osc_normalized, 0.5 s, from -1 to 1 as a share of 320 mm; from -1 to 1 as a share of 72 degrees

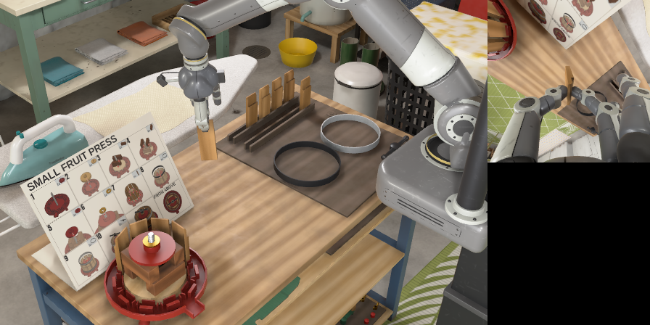R 636 230 301, 0 -10 -100, 69 -72 7, 2, tips 0 -13 176, 30 94 177, 0 13 178, -30 95 177. Base. Camera -435 1197 1266, 55 -57 -61, -72 -69 0

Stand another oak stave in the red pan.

[-0.100, 0.420, 0.028, -0.007, 0.000, 0.485, 1.00, 0.000, 0.000, 0.000, 0.000, 0.000, 0.000, 0.000, 0.000, 0.000, 0.000, 0.000, 0.000, 0.000, 0.000, 0.000]
